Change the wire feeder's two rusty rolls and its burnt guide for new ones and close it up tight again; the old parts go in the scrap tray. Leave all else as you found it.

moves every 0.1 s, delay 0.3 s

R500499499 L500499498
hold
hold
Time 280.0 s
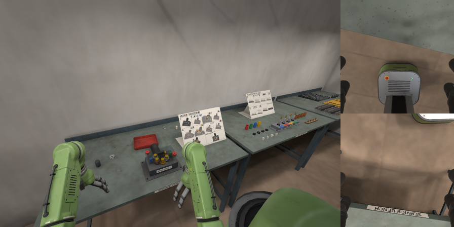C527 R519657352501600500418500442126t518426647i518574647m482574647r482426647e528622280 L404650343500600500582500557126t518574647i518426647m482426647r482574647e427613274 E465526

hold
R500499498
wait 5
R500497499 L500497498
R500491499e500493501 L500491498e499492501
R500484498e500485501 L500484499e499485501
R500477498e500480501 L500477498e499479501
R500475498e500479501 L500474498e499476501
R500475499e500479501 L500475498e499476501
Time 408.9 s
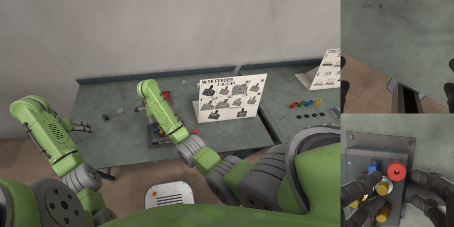C558 R472672347500600499476501597036t518474646i518526647m482526647r482475647e517629287 L377658312500600500579500561126t518574647i518426647m482426647r482574647e428615257 E492558

R501499499
hold
hold
L502499499
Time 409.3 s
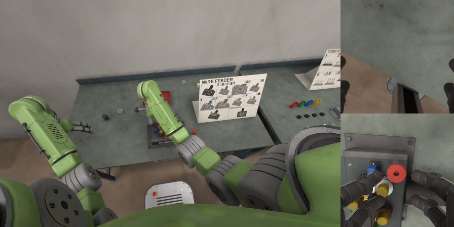C558 R472673347500600499477501597036t518474646i518526647m482526647r482475647e517629287 L377658312500600500579500561126t518574647i518426647m482426647r482574647e428615257 E492558

R502499499 L502499500
hold
hold
hold
R501503499e499506502
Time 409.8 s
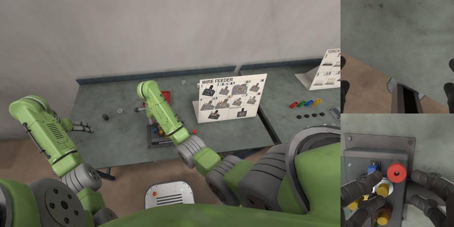C558 R472673347500600499477500597036t518474646i518526647m482526647r482475647e517629287 L377658312500600500579500561126t518574647i518426647m482426647r482574647e428615257 E492558

R501507499
R502509500
R502507500
R502505499
hold
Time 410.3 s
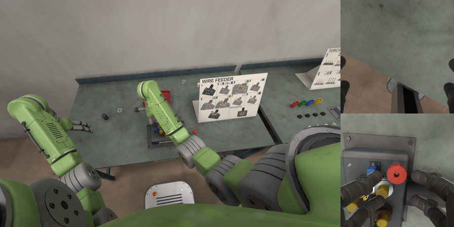C558 R472673347500600499477500597036t518474646i518526647m482526647r482475647e517629287 L377657312500600500579500561126t518574647i518426647m482426647r482574647e428614257 E492558

hold
hold
R501500499t500505500i500495500m500495500r500505500
hold
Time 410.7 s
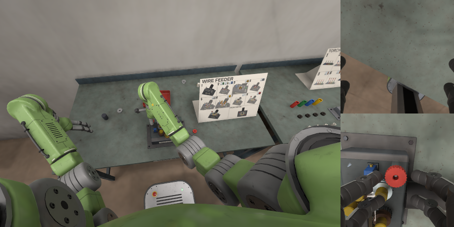C558 R472675347500600499477500597036t518474646i518526647m482526647r482475647e517630287 L377657312500600500579500561126t518574647i518426647m482426647r482574647e428614257 E492558

R501500498t500505500i500495500m500495500r500505500
Rt500505500i500495500m500495500r500505500
Rt500505500i500495500m500495500r500505500
Rt500499500i500499500m500495500r500505500
Rt500499500m500495500r500505500
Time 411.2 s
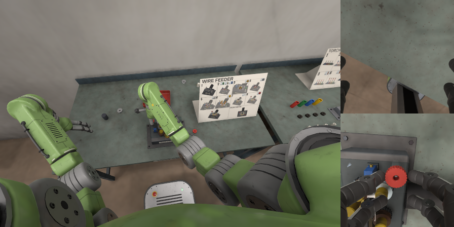C558 R472676347500600499477500597026t518479647i518521647m482521647r482479647e517630286 L377657312500600500579500561126t518574647i518426647m482426647r482574647e428614257 E492558

Rm500495500r500505500
Rm500495500r500506500
Rm500495500r500506500
Rm500495500r500506500
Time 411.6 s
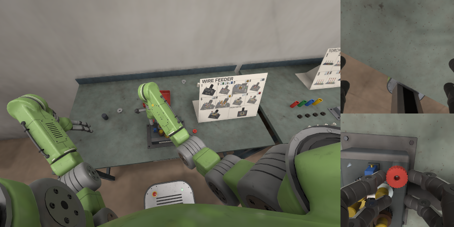C558 R472675347500600499477500597025t518479647i518520647m482516647r482485647e517630286 L377657312500600500579500561126t518574647i518426647m482426647r482574647e428614257 E492558

Rm500495500r500506500
Rm500495500
Rt500508497i500489496m500491496r500510495
Rt500522490i500469485m500473483r500528482
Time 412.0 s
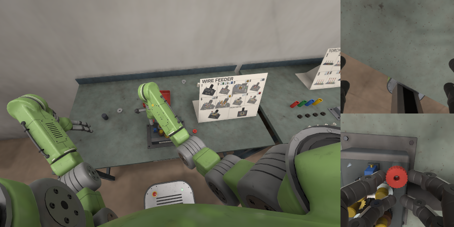C558 R472676346500600499477500597025t518479647i518520647m482510647r482491647e518630286 L377657312500600500579500561126t518574647i518426647m482426647r482574647e428614257 E492558

Rt500533482i500455471m500459467r500541466
Rt500535479i500452466m500457462r500544461
R501499500500496500500t500535479i500452466m500457463
R501498501500493500500r500543462
R501498501500491500500t500532482i500455469m500460467r500541466
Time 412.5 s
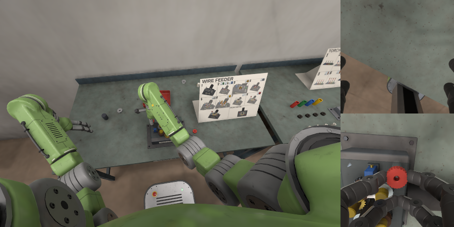C558 R472676346500600499477501597019t518482646i518517646m482505645r482496645e518630286 L377657312500600500579500561126t518574647i518426647m482426647r482574647e428614257 E492558

R501499501500491501500t500529485i500458474m500463472r500538471 L502499499
Rt499530484i500458473m500462471r500538470
R502499500500498500500t499527487i500462478m500466476r500535475
Rt500526487r500534475
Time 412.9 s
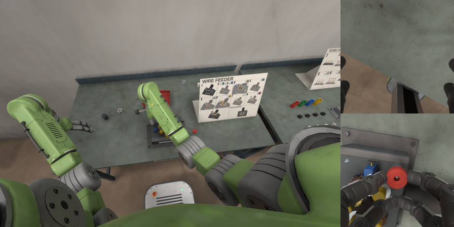C558 R472676347500600499467501594019t519482645i518517646m482505645r482496645e517630287 L377657312500600500579500561126t518574647i518426647m482426647r482574647e428614257 E492558

Rr500535474
Rt500530484i500457473m500462471r500539470
Rt499533481i500454468m500459466r500542464
Rt499535480i500452466m500457464r500543462
hold
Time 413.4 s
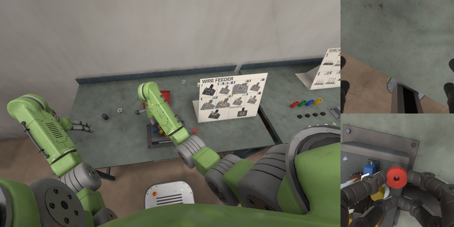C558 R472676347500600499464501593019t519482646i518517646m482505645r482496645e517630287 L377657312500600500579500561126t518574647i518426647m482426647r482574647e428614257 E492558

R502499500500499500500
R501499500500493500500
R501499501500485500500
R500499503500475500500
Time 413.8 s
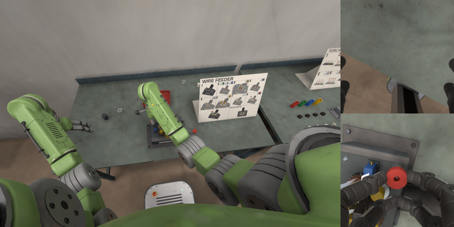C558 R472676347500600499464501593019t518482646i518517646m482505645r482496645e517630287 L377657312500600500579500561126t518574647i518426647m482426647r482574647e428614257 E492558

R499499503500468500500t500531483i500456471m500461469r500540468
R498499503501465501500t500534480i500453466m500458464r500543462
R497499503500464501500
R497499503500464500500
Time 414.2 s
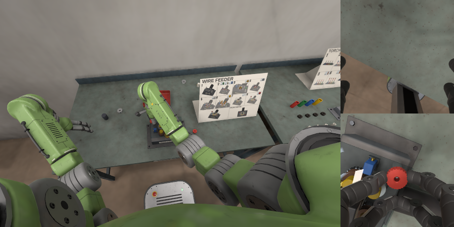C558 R472676348500600499444501583019t518483646i518517646m482505645r482496645e517629288 L377657312500600500579500561126t518574647i518426647m482426647r482574647e428614257 E492558

R496499502500465500500
R495499502500465500500
R495498501500464500500
R495498501501464501500
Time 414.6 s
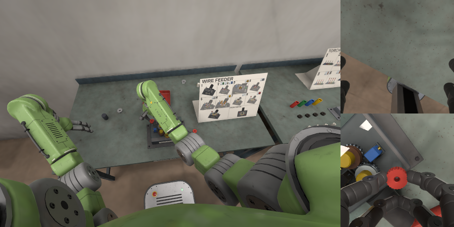C558 R470676349500600499410501543019t518483646i518517646m482505645r482496645e516627289 L377657312500600500579500561126t518574647i518426647m482426647r482574647e428614257 E492558

R495498500501465501500
R495498499500465500500
R495498498500464500500
R496498497500464500500
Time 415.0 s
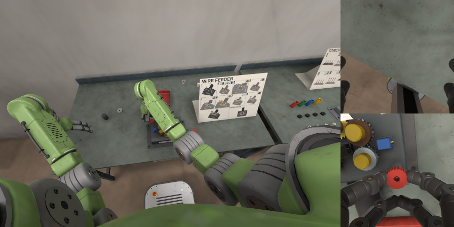C558 R468676350501600499400501491019t518482646i518517646m482505645r482496645e514625290 L377656312500600500579500561126t518574647i518426647m482426647r482574647e428614257 E492558

R497498497500465501500
R497497496500465501500
R497497495501464500500
R497498495501464500500
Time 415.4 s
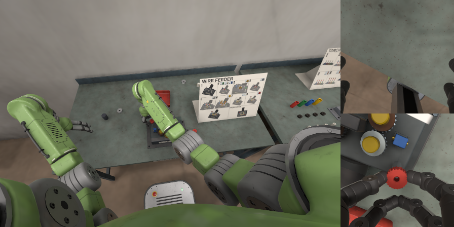C558 R466676349501600499419501441019t518483646i518517646m482505645r482496645e513624289 L377657312500600500579500561126t518574647i518426647m482426647r482574647e427614257 E492558

R497498495500465500500
R498498495500465500500
R499498494500464501500
R500497494500464501500e502493497
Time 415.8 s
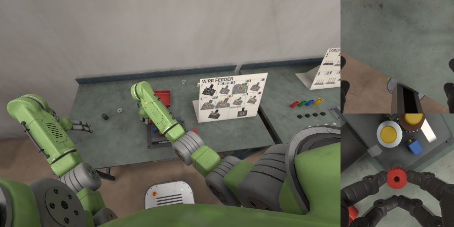C558 R465676347501600500460501408019t518483646i518517646m482505645r482496645e513623288 L377656312500600500579500561126t518574647i518426647m482426647r482574647e428614257 E492558

R501498494500465500500
R501498493500464500500
R501498492500464500500
R502498493500465500500
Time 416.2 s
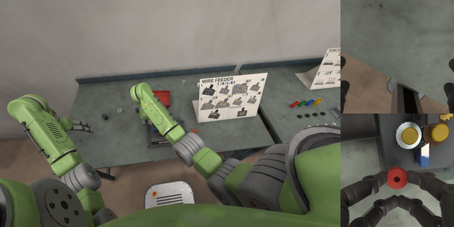C558 R464676345500600500512500401019t518483646i518517646m482505645r482496645e514622287 L377657312500600500579500561126t518574647i518426647m482426647r482574647e427615257 E492558

R503498493500465500500
R503498494500464500500
R504498494500464500500
R505498495500465500500
